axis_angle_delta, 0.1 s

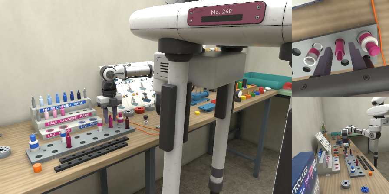R 587 14 905, 0 0 -100, -12 -99 0, 34. Base. Camera -190 576 1292, 67 -69 -28, -72 -69 0

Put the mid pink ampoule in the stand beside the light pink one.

position: 0.0 0.0 0.0; gripper: 1.4
base: 0.0 0.0 0.0
